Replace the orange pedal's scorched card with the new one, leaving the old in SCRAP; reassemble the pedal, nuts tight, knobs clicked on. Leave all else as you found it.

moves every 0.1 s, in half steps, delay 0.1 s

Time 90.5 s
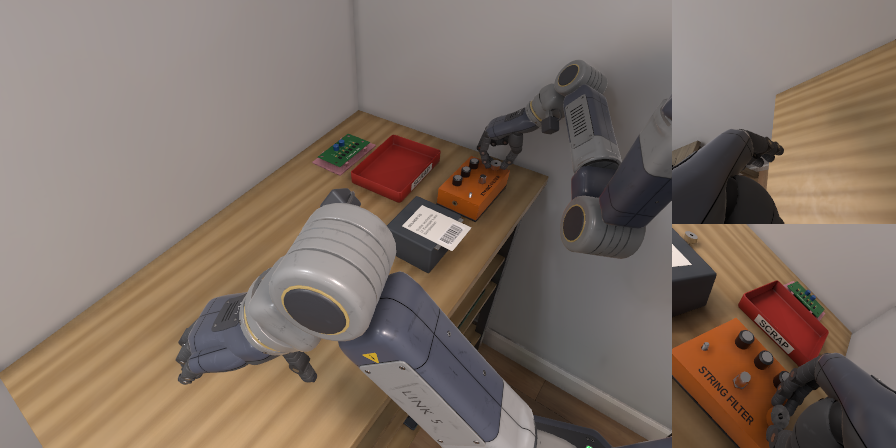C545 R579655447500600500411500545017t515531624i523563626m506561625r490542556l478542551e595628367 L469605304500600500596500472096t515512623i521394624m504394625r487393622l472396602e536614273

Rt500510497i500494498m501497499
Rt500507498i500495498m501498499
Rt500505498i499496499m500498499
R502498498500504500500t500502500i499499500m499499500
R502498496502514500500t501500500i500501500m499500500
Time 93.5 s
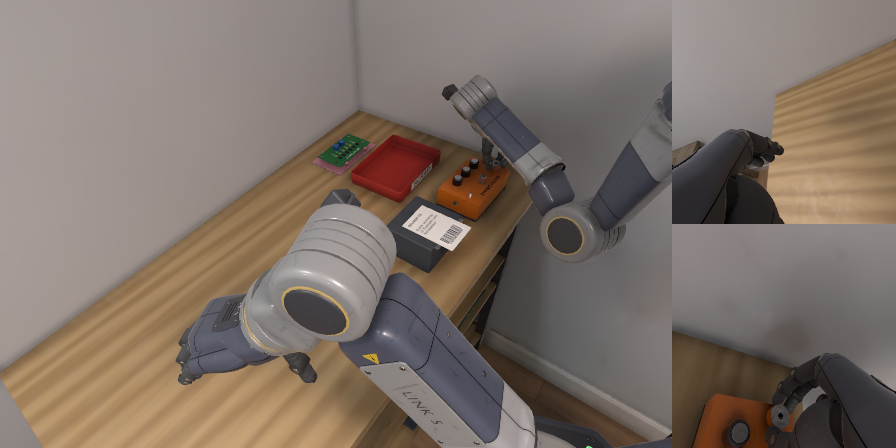C545 R579655446501600500586499550019t516530624i524564625m506564625r490540565l478539559e587627364 L469605303500600500596500472096t515512623i521394624m504394625r487393622l472396602e536614273

R504498498500404500500m500492497r500500497l501501497
R504498498500404500500t500514496i499492498r500500497
R502498498500404500500r500500497l500500498
R502498498498406502500r500500497l500500498
R502498500498408502500
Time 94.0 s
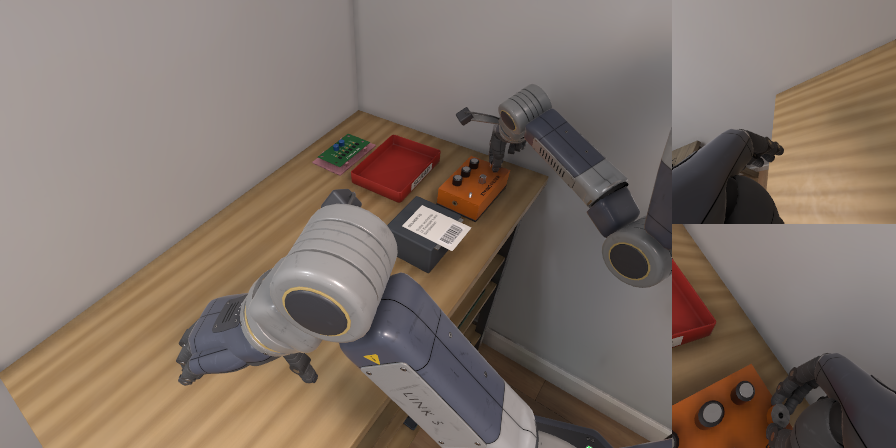C545 R579655446501600500518500598016t516532624i524563625m506563625r490540560l479540555e609630354 L470605303500600500596500472096t515512623i521394624m504394625r487393622l472396602e536614273

R502498500500412500500r500501498l500501498
R502498498502414500500
R502498498500416502500t500512496i498493498m500493498r500501498l500501498
R502498498500412502500r499501499
R502498500500410500500i499494498m500494498r499501499l500501499
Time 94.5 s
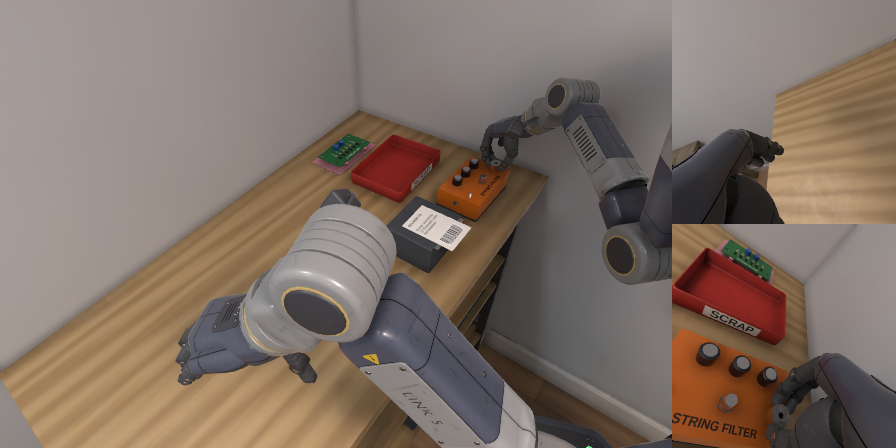C545 R579655446501600500439501580016t516532624i524563625m506563625r490541557l478541552e605630356 L469605303500600500596500472096t515512623i521394624m504394625r487393622l472396602e536614273

R502498500500434500500t500511496i499494498r500501499
Rr500502499
R502498498502494500500t500513496
Rt500515496i499493498m500494498
Rt500513496i499494498
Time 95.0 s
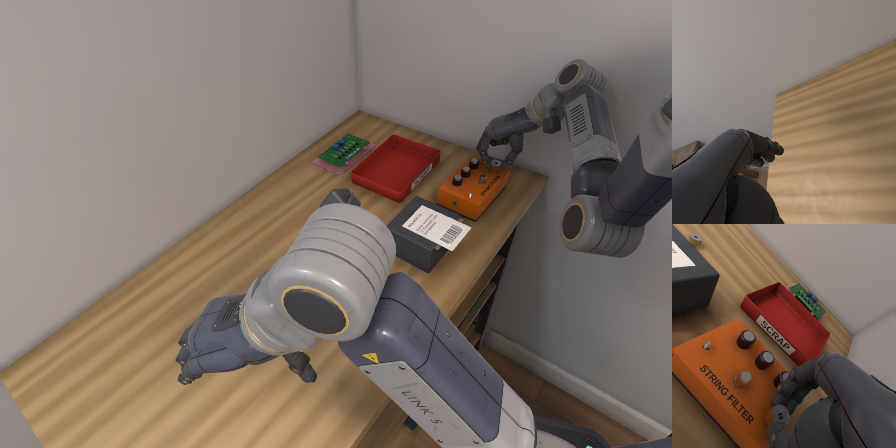C545 R579655446500600500410500544017t516531624i524563625m506563625r490543556l478542551e595628367 L469605303500600500596500472096t515512623i521394624m504394625r487393622l472396602e536614273

R502498498500504500500t500506498i499497499m500497499
R502498498500512500500t500499500i499500500m500500499
R502498498500538500500t500498500i500502500m500502500
R502498498500570498500t500497500i500503500m500503500
R502498496500584500500
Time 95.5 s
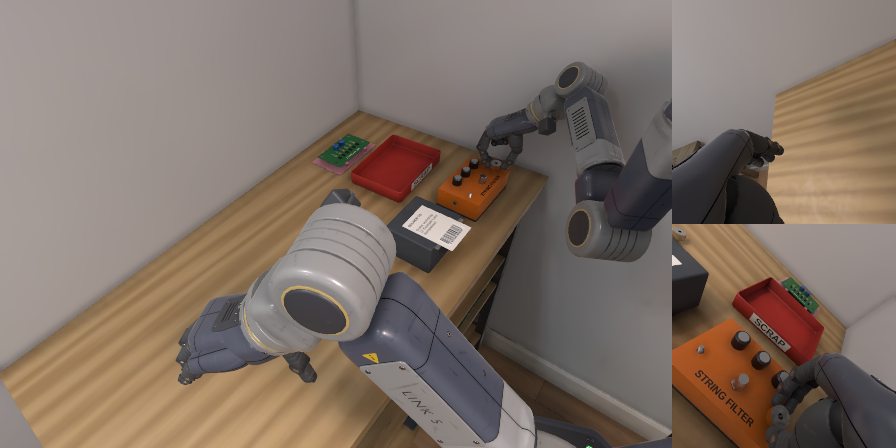C545 R579655446500600500417500556020t515529624i524564625m506564625r490543556l478542551e598629363 L469605303500600500596500472096t515512623i521394624m504394625r487393622l472396602e536614273

R500498496500586502500
R500498498500586502500i500501500m500501500r500498503l501498502
R500500500500586500500
R500500500500588500500l500499502
R500500500502594500500r500500502
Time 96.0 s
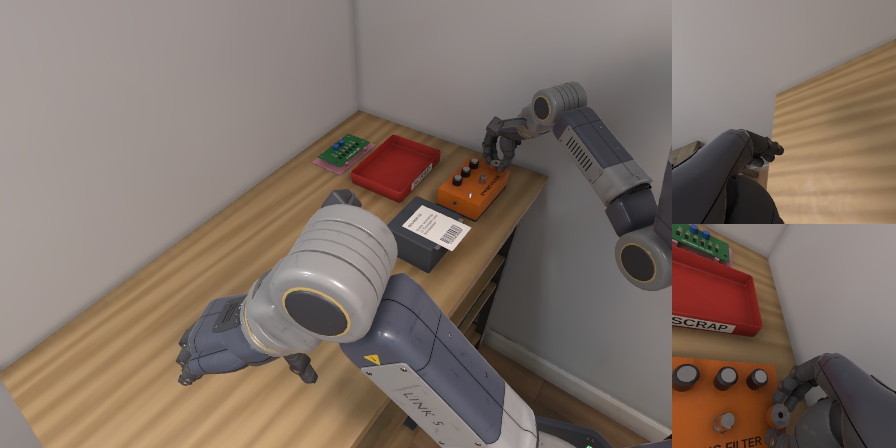C545 R579655446501600499482501598024t515528624i524567625m506567625r490541558l479540553e612629352 L470605303500600500596500472096t515512623i521394624m504394625r487393622l472396602e536614273

R500498500502598500500r500499504l500500503
R502498500500598500500t500499500r500499504l500500503
R502498498500598500500t500499501r500499504l500500503e403488533
R500498498500598500500i500501500
R500500498500588500500r500500502l500500502
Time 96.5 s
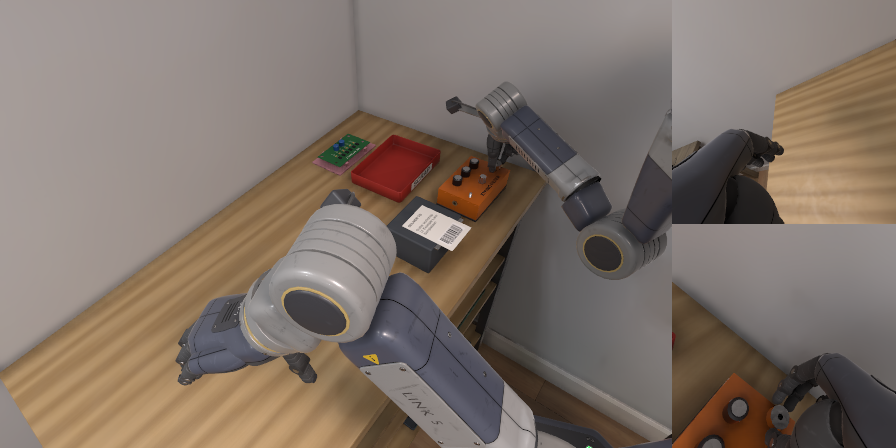C545 R579655446500600501566499575025t515527624i524567625m506567625r490540563l478540556e596629359 L469605303500600500596500472096t515512623i521394624m504394625r487393622l472396602e536614273

R502500500498554500500r500500502
R502498498l501500501
R504498498500502500500l501499502
Rl501499501
hold
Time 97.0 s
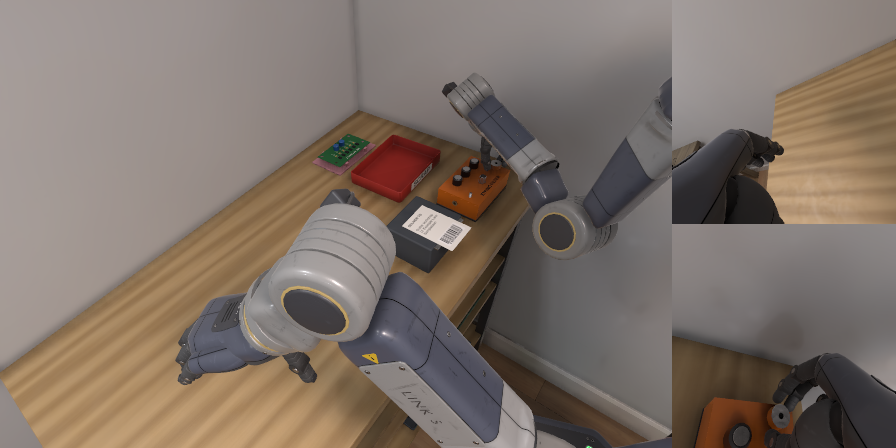C545 R579655446500600500591500541026t515526625i524568625m506567625r490540566l479540559e583625365 L469605303500600500596500472096t515512623i521394624m504394625r487393622l472396602e536614273

Rt500505500i500496500m500495500
hold
R502500498500496500500i500496500
R502498498500492500500t500504499i499500500m500499499
R502498498500480500500t501509497i499498499m500497498r500500498l500500498
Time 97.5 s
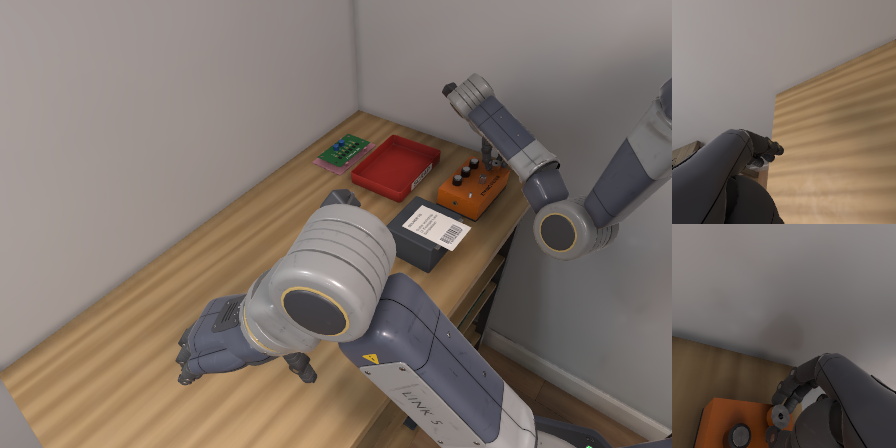C545 R579655446501600500591499542020t515530625i524564625m506564626r490540566l479539559e584625365 L469605303500600500596500472096t515512623i521394624m504394625r487393622l472396602e536614273

R502500498500448500500m500496498r500500497
R504500498500418500500t500508497i500497499r500500497l501500497
R504498498500406500500t499510497i500496499m500495498r500500497
R504498498498404502500t499512497m500494498r500500497l501501498
R504498500498404502500t499513496i499495499r500500497l500500498
